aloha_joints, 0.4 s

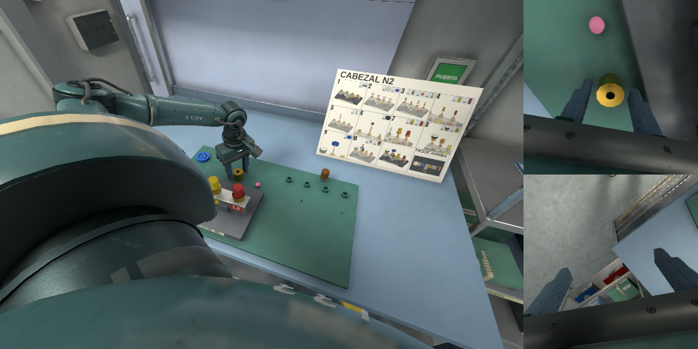R joints 117 56 -93 121 -68 98 -114, 358 -214 330, 0 0 -100, 0 100 0, 110. L joints 38 80 -59 93 -100 70 -85, 377 491 39, -1 1 -100, -99 12 1, 49. Torso joints 488. Base. Head 47 46. Camera 84 59 557, 47 51 -72, 73 -68 0
[0.660, 1.398, -1.033, 1.627, -1.740, 1.227, -1.475, 0.44, 2.034, 0.982, -1.629, 2.108, -1.180, 1.718, -1.994, 1.00, 0.488, 0.000, 0.000, 0.000, 0.823, 0.799]

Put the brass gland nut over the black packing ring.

[0.657, 1.393, -1.036, 1.623, -1.744, 1.223, -1.473, 0.20, 2.034, 0.982, -1.629, 2.108, -1.180, 1.718, -1.994, 1.00, 0.488, 0.000, 0.000, 0.000, 0.823, 0.799]
